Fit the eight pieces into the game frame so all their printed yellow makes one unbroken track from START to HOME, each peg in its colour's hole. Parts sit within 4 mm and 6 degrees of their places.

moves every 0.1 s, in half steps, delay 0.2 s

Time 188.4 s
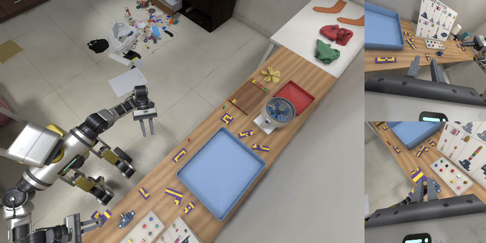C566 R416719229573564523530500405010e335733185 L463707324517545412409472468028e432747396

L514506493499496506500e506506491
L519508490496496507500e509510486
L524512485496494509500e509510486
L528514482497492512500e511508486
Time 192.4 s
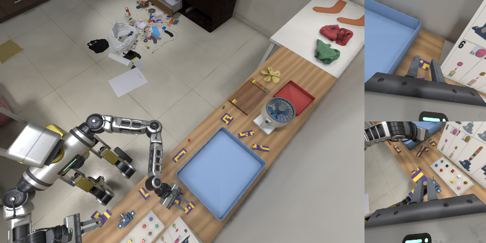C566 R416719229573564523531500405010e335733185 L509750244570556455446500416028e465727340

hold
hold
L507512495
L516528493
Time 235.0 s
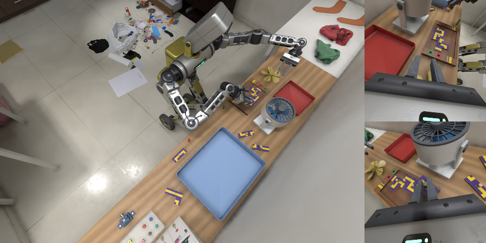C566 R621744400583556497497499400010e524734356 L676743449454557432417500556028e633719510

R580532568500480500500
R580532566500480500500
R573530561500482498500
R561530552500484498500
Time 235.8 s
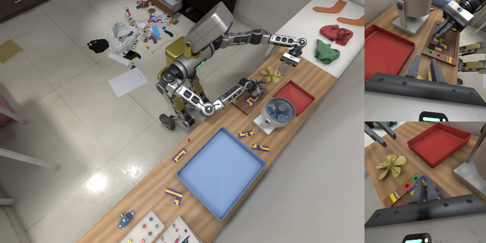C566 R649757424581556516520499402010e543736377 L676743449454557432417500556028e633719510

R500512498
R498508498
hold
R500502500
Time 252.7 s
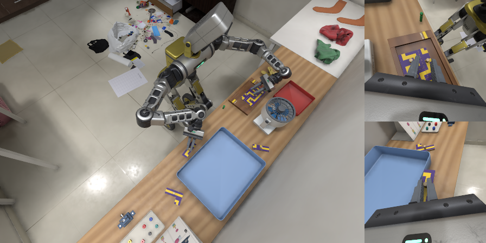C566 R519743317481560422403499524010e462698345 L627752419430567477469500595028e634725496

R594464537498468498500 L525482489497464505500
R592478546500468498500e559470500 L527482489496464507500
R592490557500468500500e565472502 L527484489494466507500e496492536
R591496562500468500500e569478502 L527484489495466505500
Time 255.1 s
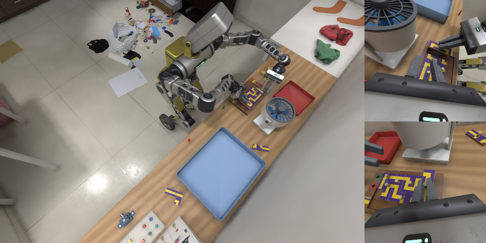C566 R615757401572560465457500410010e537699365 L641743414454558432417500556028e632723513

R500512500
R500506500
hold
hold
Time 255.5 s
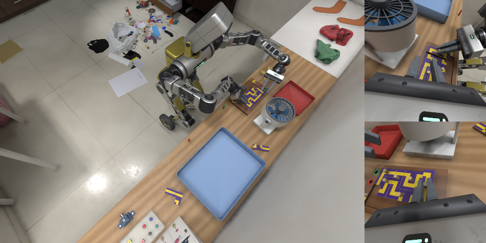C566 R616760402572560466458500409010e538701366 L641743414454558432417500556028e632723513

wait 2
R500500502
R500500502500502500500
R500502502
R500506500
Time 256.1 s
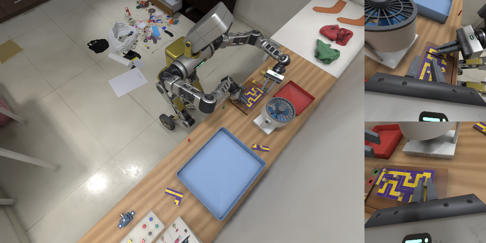C566 R616760402572560466457500410010e538701366 L641743414454558432417500556028e632723513

R500508500
R500510500
R500508500
R500508498
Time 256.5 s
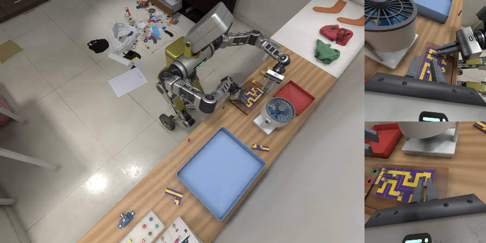C566 R616762403572560465457500410010e538702366 L641743414454558432417500556028e632723513

R500506498
R500504500
hold
hold
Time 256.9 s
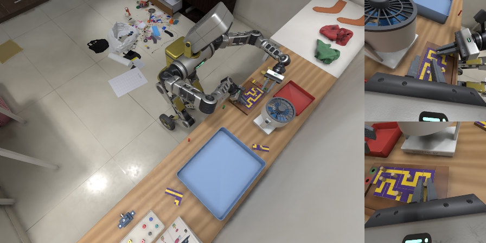C566 R616763402572560465457500410010e538703366 L641743414454558432417500556028e632723513

R500502500500500500518
hold
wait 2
R500496500
R496490501
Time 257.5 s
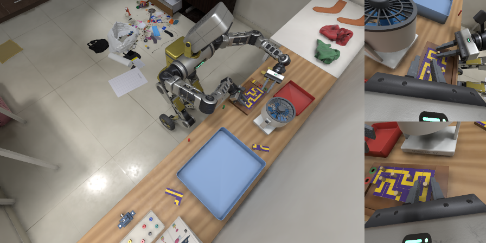C566 R616764402572560466457500410028e538703366 L641743414454558432417500556028e632723513

R492480498
R491470492
R495464474e477468485 L500494500500498500500
R501460449 L500482498500496500500
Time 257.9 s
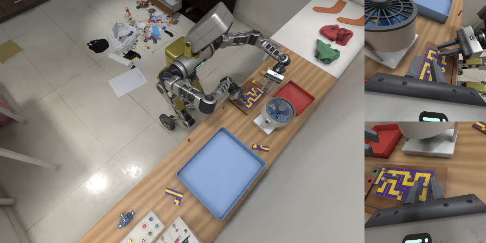C566 R614759402572560465457500410028e537701365 L641743414454557432417500556028e632723513

R507462428 L502460498500490500500
R513464413 L502436498500484500500
R515466403500502500500 L500422492498480500500
R513466401e451484471 L497424477498476500500
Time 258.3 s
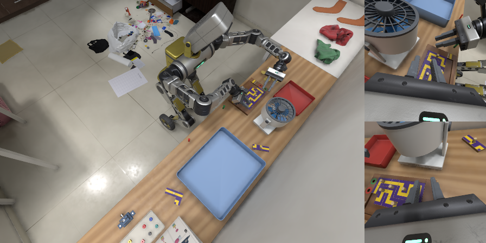C566 R616750384572560465457500410028e527695358 L641732413461557428412500548028e632720514

R513466401e458484479 L495440456500474500500
R515466401500502502500e463488482 L488462434500476500500
R515468401e470494485 L481482416500476500500
R515466401e474496488 L479496406500474500500
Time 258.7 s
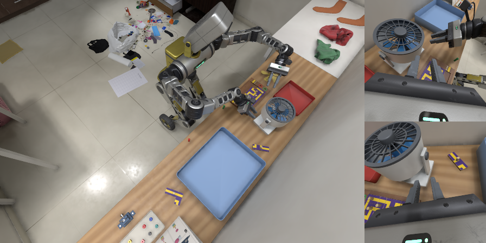C566 R620742362571561464456500410028e518693352 L639721401475557422405500531028e633715510

R513466402e479496491 L479500399498474502500
R511466402500502500500e485496495 L479500399498474502500
R500472404 L479500399498474500500
R485480409 L479500399500474500500
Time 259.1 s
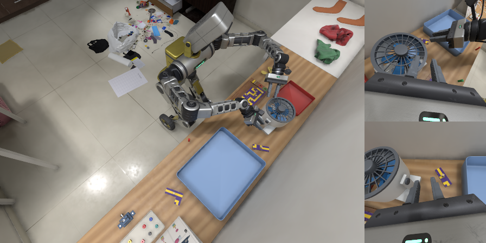C566 R623735340571561464455500411028e513692350 L635721379490557418401500512028e635712495

R465486413502502500500 L478500401500474500500
R446492417 L478500401498474500500
R435498421 L478500401498474500500
R431502422e440504483 L479500399500474500500
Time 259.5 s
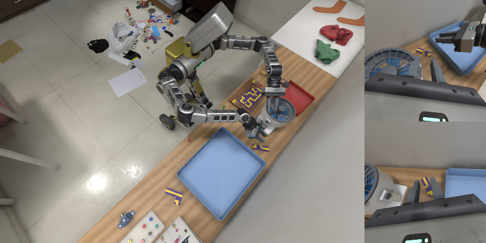C566 R614732321570561464454501411028e505694346 L630720357506556417400500493028e632707475

R431500422500502502500e443506488 L480504402500472500500
R431498422e447512489 L481508408498472500500
R429502421500502502500 L486522421498474500500
R431500422 L492542441500474500500
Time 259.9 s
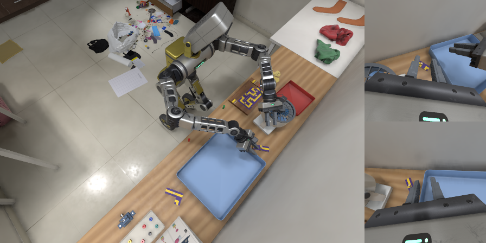C566 R601732305569562463453500412028e492696343 L626721338520556419403500475028e622703453

R431500422500502500500 L497568465500474500500
R431502422 L503588486500474500500
R431500422500502502500 L507596497500474500500
R429500421502502502500 L506594501500476500500
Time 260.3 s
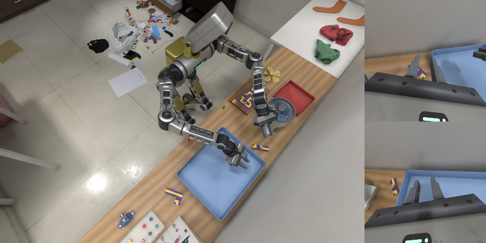C566 R583733285569562462452500412028e483701341 L626737329537556426411500455028e614708442

R429500421 L506582499500480500500
R431502422500502502500 L505564497498488500500
R430500424 L505544495500494500500
R430500426 L506528493500496500500
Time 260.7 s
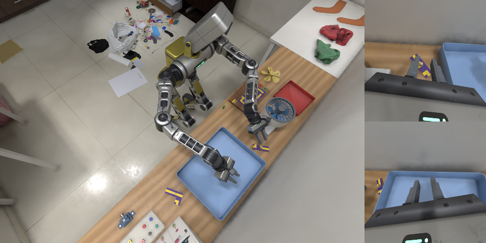C566 R570733270568563462451500413028e481705341 L627752329546555430417500445028e610717438

R426506437500502500500 L505518495
R419512456 L503512497
R409518476500502502500 L501504496
R403526496500502502500 L500502498
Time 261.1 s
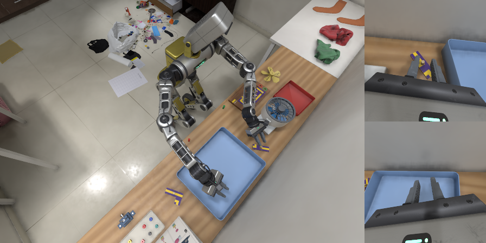C566 R551734256567563461450500413028e482708340 L628757328547555431418500443028e608719437

R402528508
R401528512500502500500
R401530514 L500498500
R401530514
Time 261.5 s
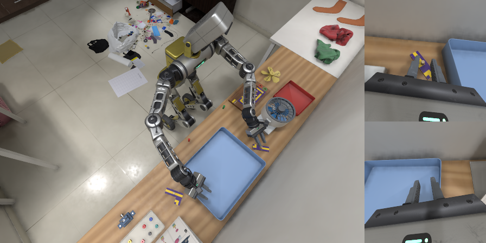C566 R531740256566564460449500414028e463711343 L628758328547555431418500443028e608720437

R401532514
R401530514502502502500
R403530514
R407530513
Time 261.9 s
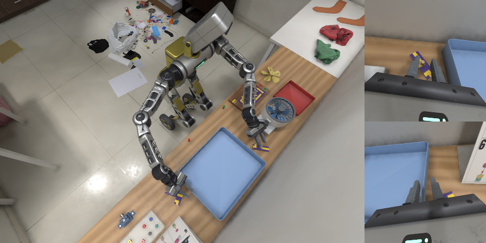C566 R506747259565564460448500415028e448714349 L628757328547555431418500443028e608720437

R425530508
R448528505
R471526502
R490522498
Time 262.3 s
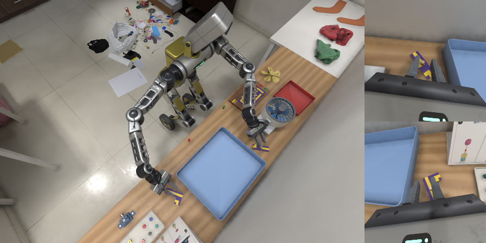C566 R491754261565564460448500415028e440715353 L628757328547555431418500443028e608720437

R503518497
R505512497
R502506498
hold
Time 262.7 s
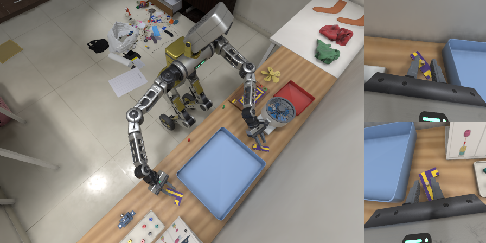C566 R491757260565564460448500415028e441716353 L628757328547555431418500443028e608720437

hold
hold
L503508497
L506518491
L511528488
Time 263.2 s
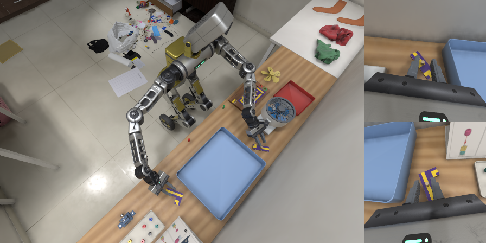C566 R491757260565564460448500415028e441716353 L628759327547555431418500443028e607720436

L512532484
L509530488
L504524493
L503516497
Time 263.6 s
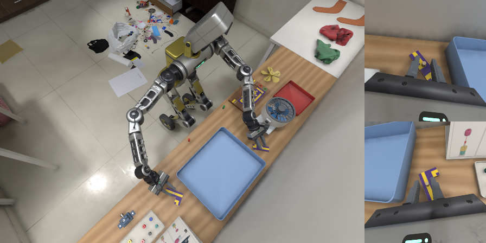C566 R492757260565564460448500415028e441716353 L630764324547555431418500443028e603724433

L502508498
hold
L500502500
hold
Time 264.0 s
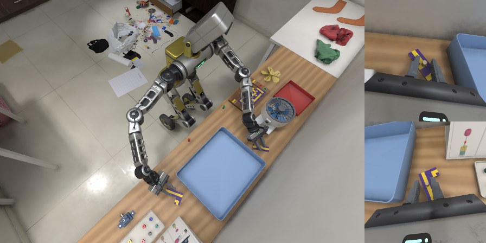C566 R491757260565564460448500415028e441716353 L631767324547555431418500443028e602725433

L500500500
L502500500500500500471
hold
L500500500
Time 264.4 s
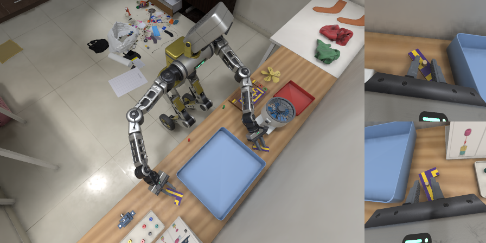C566 R491757260565564460448500415028e441716353 L631767324547555431418500443027e601725433

hold
L500498500
L500494500
L500484500
L500466500
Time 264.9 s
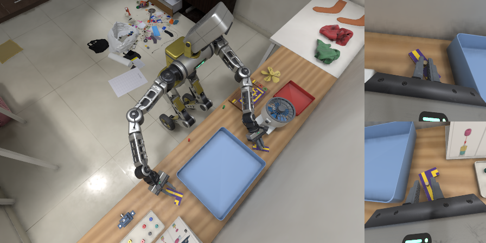C566 R491757260565564460448500415028e441716353 L631766324547555431418500443010e602725433

L500450500500502500500
L498434500500510500500
L496424499500516500500e526452514
L495414497500524500500e524454520
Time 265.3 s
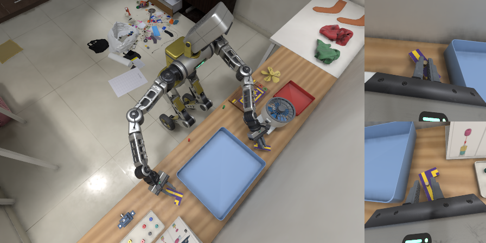C566 R491757260565564460448500415028e441716353 L631758324546555430417500445010e605719434

L493410496502534500500e523462517
L494408499500536500500
R500502500 L493412503500536500500
L489426514500538500500
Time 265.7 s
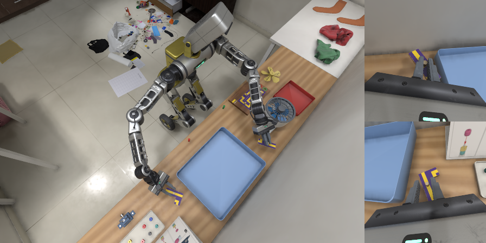C566 R492757260565564460448500415028e441715353 L629736323528555422406500466010e610710438

L487442532500538500500
L486468558500538500500
L481486580500538500500
L481498590500538500500
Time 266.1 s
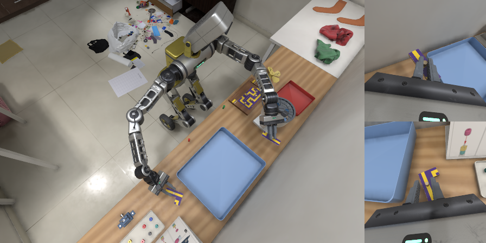C566 R491757260565564460448500415028e441715353 L627723328508555417400500490010e618708446

L480502594500538500500
L478506593502538500500
L480504596502538500500
L480504596502538500500
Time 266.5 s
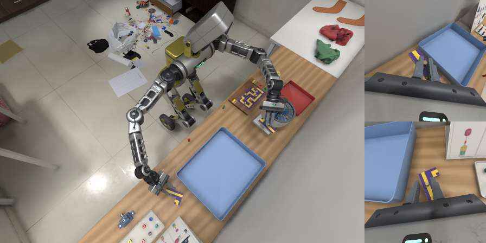C566 R492757260565564460448500415028e441715353 L622722348484555418402500519010e629713464

L480504596502538500500
L480504596500538500500
L481504596500538500500
L481504598502538500500
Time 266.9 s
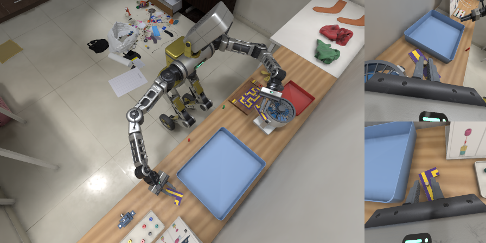C566 R492757260565564460448500415028e441715353 L617722369462555425411500546010e633718479

L481504598502538500500
L481504598502538500500
L481504598502538500500
L483506599502538500500
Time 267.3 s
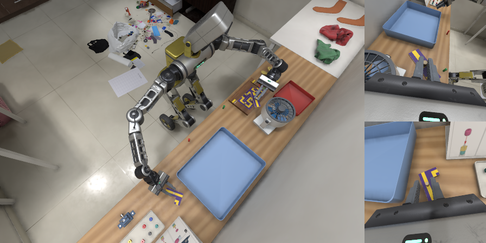C566 R492757260565564460448500415028e441715353 L612722394441555441430501571010e635722491

L486508595502538500500
L487522581502540500500
L488540565504538499500
L493564541504538499500
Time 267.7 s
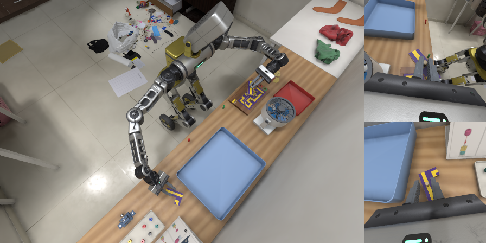C566 R491757260565564460448500415028e441715353 L608724414426555460453501588010e634724499

L495582522502538500500e497528477
L498592510500538500500e496528469
L499592506500536500500
L499582506500530500500
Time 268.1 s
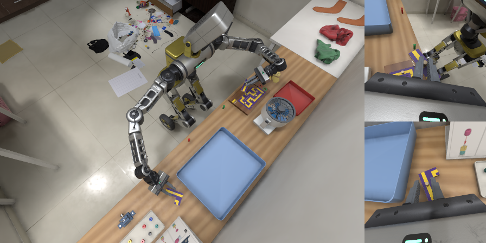C566 R492757260565564460448500415028e441716353 L607738420419555481477500597010e633730496

L501570504500524498500
L502552502500514498500
L500536502
L500522500
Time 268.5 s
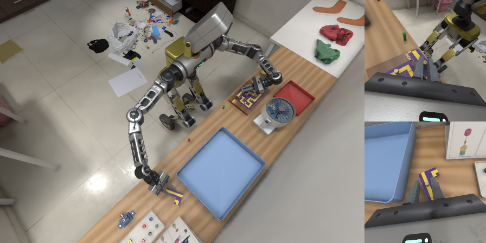C566 R491757260565564460448500415028e441716353 L607756421416555499499500600010e632736490

L500514500500500500500
L500510500
hold
hold
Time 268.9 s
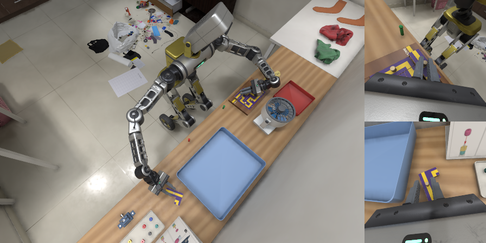C566 R491757260565564460448500415028e441716353 L607760421416555499499500600010e631737490

L500500498
hold
L500500500
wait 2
R502508498 L500500502
R505518495 L500502502
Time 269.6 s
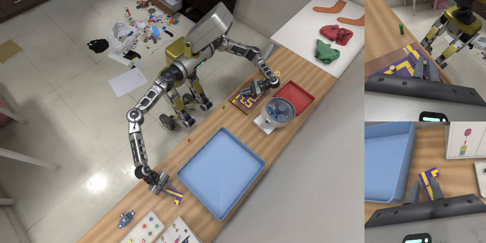C566 R491757260565564460448500415028e441716353 L607760421416555499499500600010e631737490

R510528492 L500504502
R512532492e515502489 L500508502
R508530493e514500491 L500510500
R503520495 L500510500
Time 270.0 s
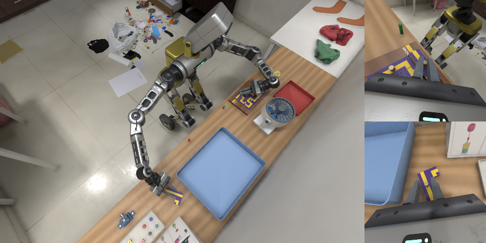C566 R494764259565565460448500415028e444717351 L607761422416555499499500600010e631737490

R502514498 L500508500
R500508500 L498506500
L498506500
L500506500
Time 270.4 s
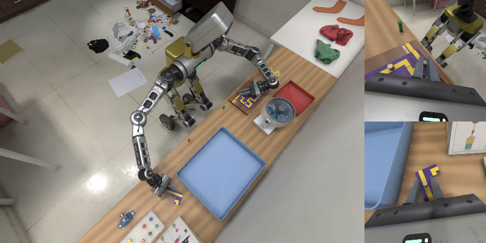C566 R494766259565564460448500415028e445717350 L607763422416555499499500600010e631738490

hold
hold
R502500500500500500472 L500500500500500498518
hold
L500502500500500500500
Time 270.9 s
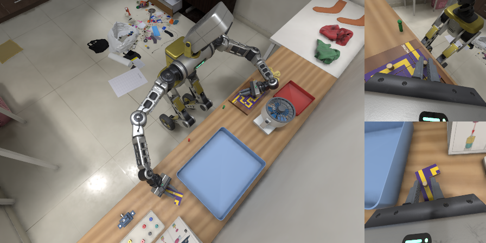C566 R494766259565564460448500415016e445717350 L607763422417555499499500600012e631738490

hold
L500498500
R498494500 L502492498
R498484500 L506486499
